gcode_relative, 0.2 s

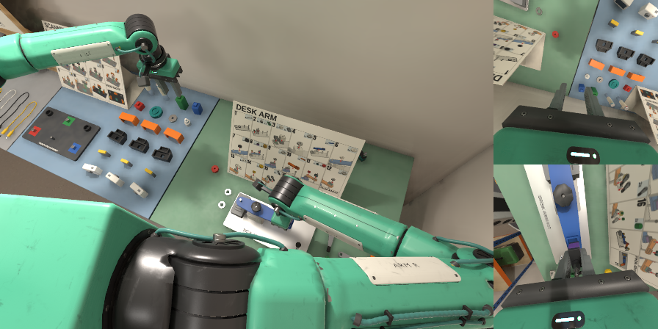R 301 -329 137, 0 0 -100, 94 -33 0, 19. L 622 47 321, 0 0 -100, 19 98 0, 37. Base. Camera 89 -326 968, 41 15 -90, 11 -99 -11

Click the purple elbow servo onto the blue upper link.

T1 G91 G1 X-0.5 Y2.1 Z-0.6 A0.0 B0.0 C-0.5 S0.0
